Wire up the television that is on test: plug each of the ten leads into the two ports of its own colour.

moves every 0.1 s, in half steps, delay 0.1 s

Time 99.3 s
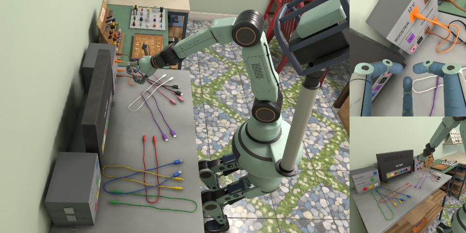C546 R470737539433569528574564518022t500481633i517510633m483510633e576641498

R527528403515494478500
R527526401515492476500
R525526402515490474500
R523528402516490472500
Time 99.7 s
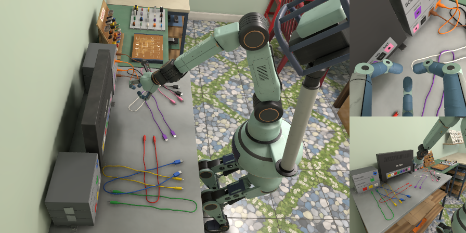C546 R476743517444576534583548529022t500481633i517510633m483510633e577640492

R523530402514490470500
R522530406514490470500
R520530410514490470500
R517530411514490470500
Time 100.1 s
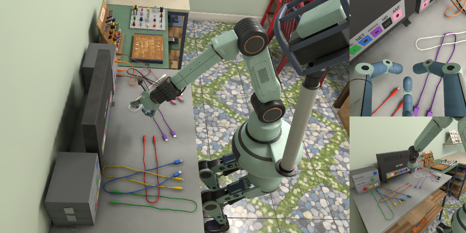C546 R482751494461583540588521542022t500481633i517510633m483510633e571644485

R519532416512492469500
R518534422512494467500
R515536429510496467500
R514542437510498467500
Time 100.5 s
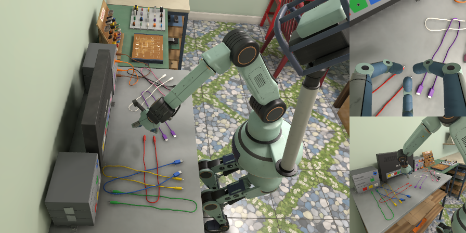C546 R486757478477585547588498547022t500481633i517510633m483510633e561651476

R510546453510500467500
R506546470508504469500
R504530486505504480500
hold
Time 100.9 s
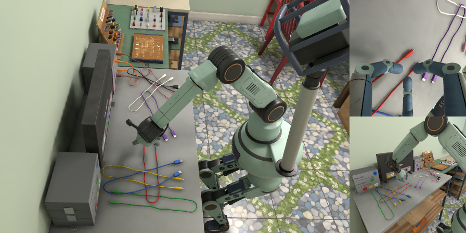C546 R489767469498585553586474545022t500481633i517510633m483510633e551662468

hold
R500500502
hold
hold
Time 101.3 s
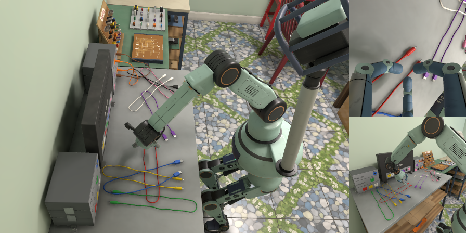C546 R489767469499585553586474545022t500481633i517510633m483510633e551662468

R494510513
R489522527
R488528533
R488526529
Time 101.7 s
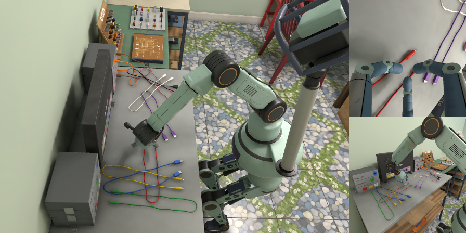C546 R487770473499585553586474544022t500481633i517510633m483510633e549664470

R492526519
R497526510
R499520504
R500512502
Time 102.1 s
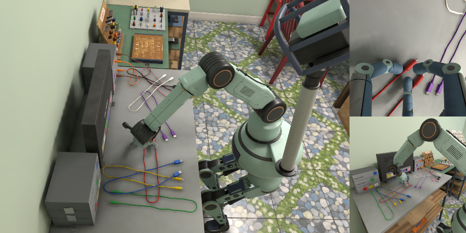C546 R486776477499585553586474544022t500481633i517510633m483510633e547667470

R500506500
hold
hold
R500502500t500499500
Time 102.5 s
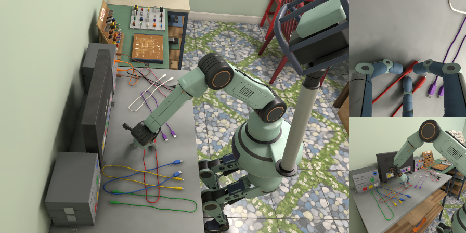C546 R486777477498585553586474545022t500482632i517510633m484510633e546667470

Rt500505500i496497500m505497500
R502502502
Ri496497500
R500502500t500504500i495498500m505497500
Rt500504500i495498500m505497500
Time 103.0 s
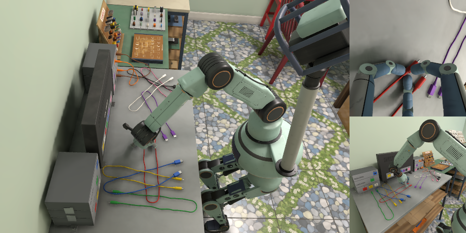C546 R486777477498585553586474545010t500487633i512507633m489506633e546667470

Rt500504500i495498500m505497500
Rt500504500i500500499m501500499
Rt500501499i499499499m502499498
Rt500502498i497498498m505497496
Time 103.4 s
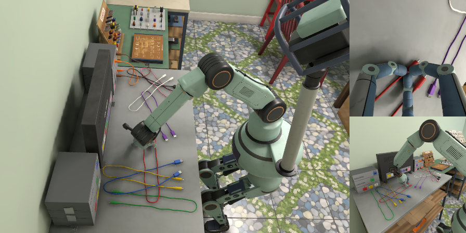C546 R486777477498585553586474545006t500490633i510506632m491506633e546667470

Rt500502497i495497498m506496496
Ri496498498
Rt500503497i497499499
R500500500i499500501
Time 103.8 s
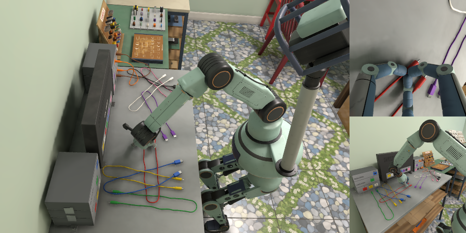C546 R486777477498585553586474545003t500489632i507504630m492505633e546667470

R500494500t500502499i500500501m504497498
R500486500i500500501m503497497
R500478500t500502499
R500474500m503497497
